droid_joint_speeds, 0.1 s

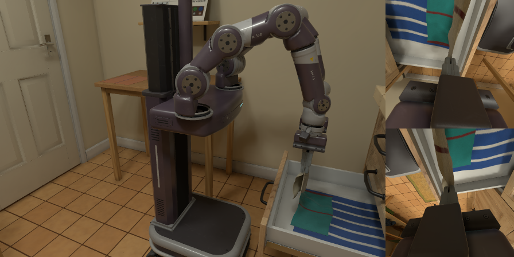R joints -19 41 18 100 -17 25 -55, 427 -91 694, -1 -13 -99, 100 -1 -1, 2. L joints -15 38 21 100 -1 21 -75, 430 90 696, 0 0 -100, -100 1 0, 2. Torso joints 559. Base. Camera 428 -947 1167, -41 83 -38, 90 43 -2

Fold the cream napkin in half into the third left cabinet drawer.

[0.01, 0.32, 0.15, -0.21, -0.21, -0.24, 0.21, 0.98, -0.01, 0.36, 0.11, -0.21, -0.01, -0.27, 0.03, 0.99, 0.000, 0.000, 0.000, 0.00]
